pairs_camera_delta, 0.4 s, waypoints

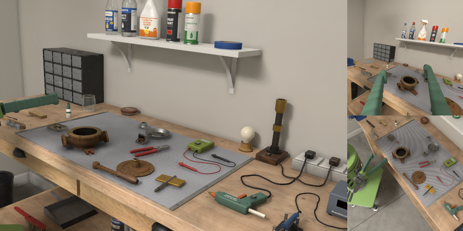R -471 -43 1167, 26 -16 95, 94 -16 -28, 140. Camera 549, 5 -96 -28

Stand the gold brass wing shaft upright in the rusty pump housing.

position x=+15 y=+6 z=-5 rotation rx=-0.9 ry=+0.7 rz=+1.0 grip=-16
